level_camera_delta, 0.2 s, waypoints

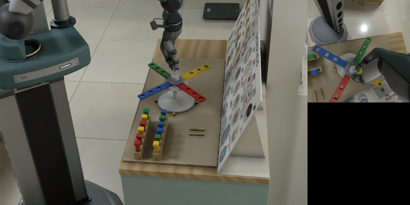R 16 900 1443, 25 80 -55, -34 60 72, 6, tips 15 32 124, 15 61 125, 7 44 74. Base. Camera 1061, -4 59 81, 100 6 0

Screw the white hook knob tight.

R502501500500558500499t500501501i499500500m500500500
